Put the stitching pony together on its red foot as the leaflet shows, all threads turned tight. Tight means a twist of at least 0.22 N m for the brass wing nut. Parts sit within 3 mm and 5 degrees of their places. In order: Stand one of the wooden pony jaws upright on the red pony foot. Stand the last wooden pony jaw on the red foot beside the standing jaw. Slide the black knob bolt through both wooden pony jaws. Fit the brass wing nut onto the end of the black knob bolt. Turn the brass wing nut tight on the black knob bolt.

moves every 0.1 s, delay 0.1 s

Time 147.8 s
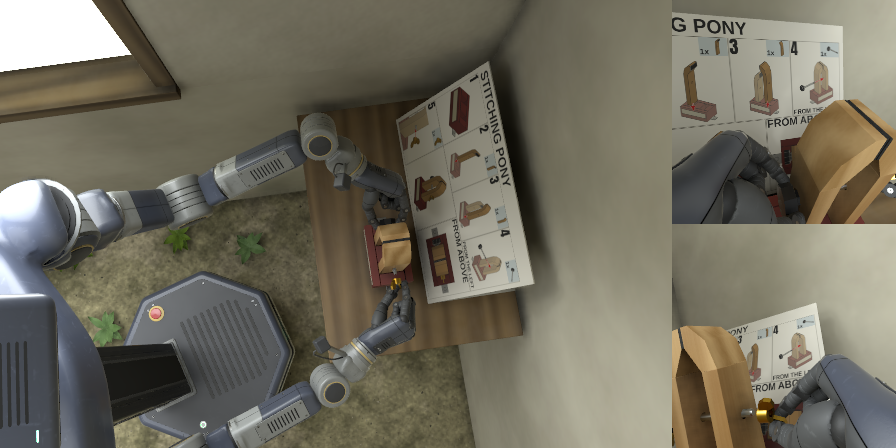C580 R528809275525538589585448498000t515541624i516554625m506545562r490543556l478542551e426805192 L522804307509574433401500486016t515475624i515432625m506455563r490457556l478458551e422793315

R498499501498499510500
R499500500498499510500
R499501500498500510500
R499500500498500508500
R499500500498499506500
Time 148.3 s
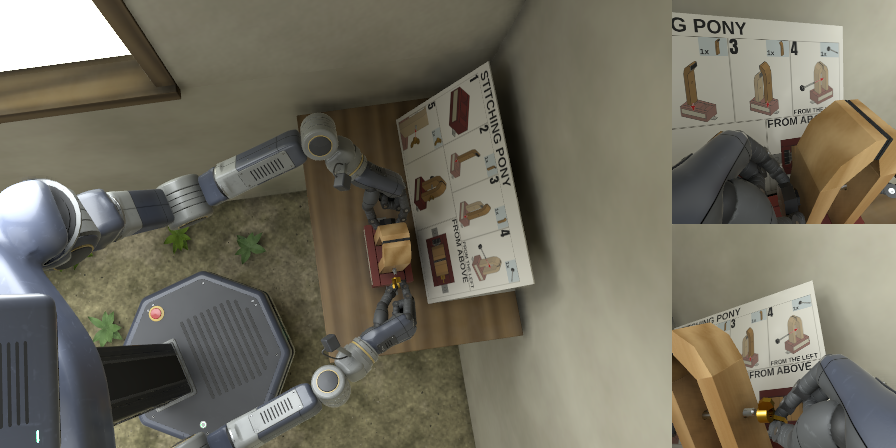C580 R528809275516545588594465501000t515541624i516554625m506545562r490543556l478542551e427805192 L522804307509574433401500486016t515475624i515432625m506455563r490457556l478458551e422793315

R499500499
R499499499500500501500
hold
hold
R498499501499500499500
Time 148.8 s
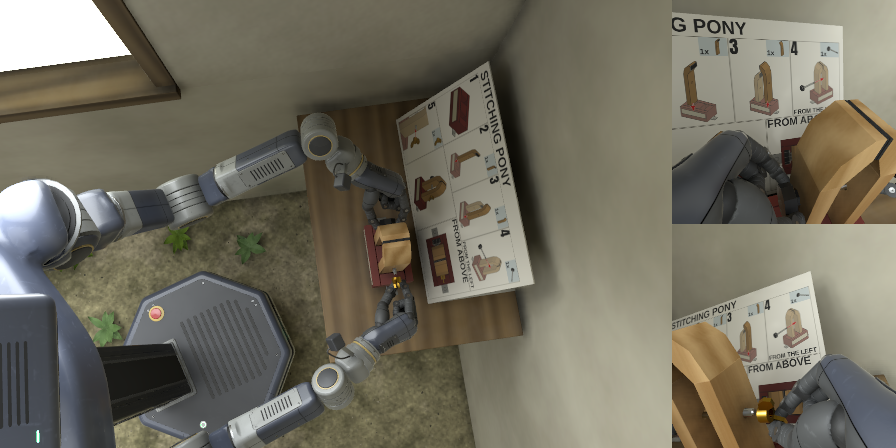C580 R527809275513547587595470502000t515541624i516554625m506545562r490543556l478542551e428805193 L522804307509574433401500486016t515475624i515432625m506455563r490457556l478458551e422793315

R497497503
R497497504
R498498505500501499500t502511496
R499499505
R499499505
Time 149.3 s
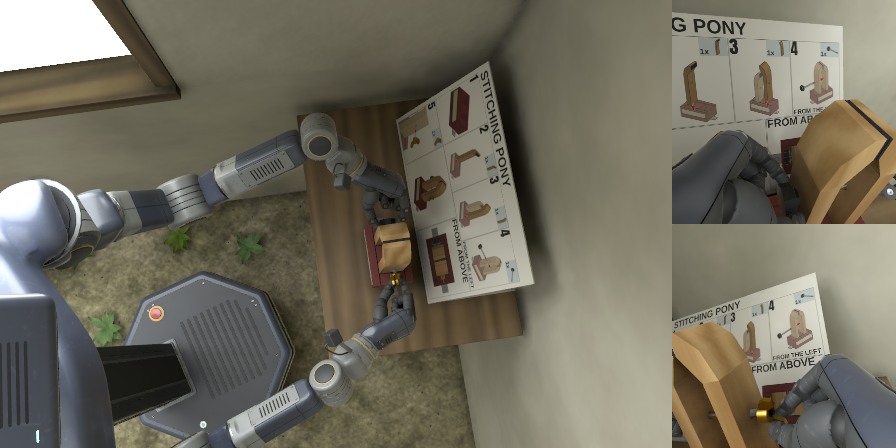C580 R527808277514548587595469502000t515541624i516554625m506545562r490543556l478542551e428805193 L522804307509574433401500486016t515475624i515432625m506455563r490457556l478458551e422793315

R498499504
R498499502 Lt504481494
hold
hold
R499499501499499504500
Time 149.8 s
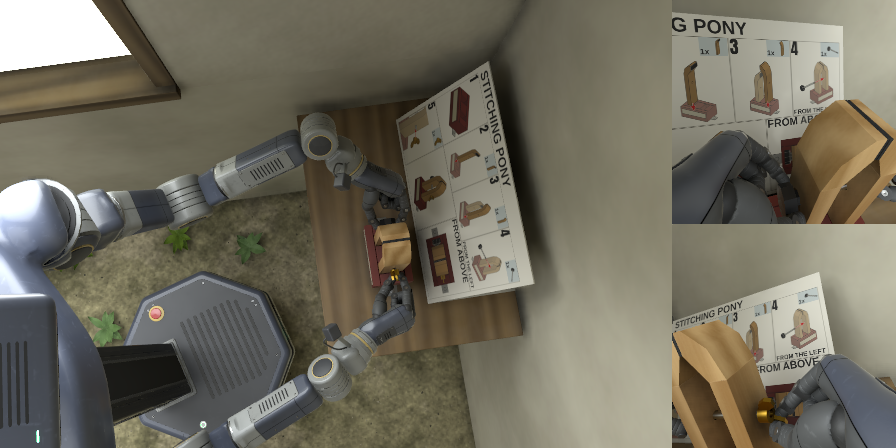C580 R527808279515548587595469501000t515541624i516554625m506545562r490543556l478542551e429805193 L522804307509574433401500486016t516475624i515432625m506455563r490457556l478458551e422793315

R499499501499500508500
R499499500499500510500
R498500500498500510500
R498500499498500510500
R498499499498500510500
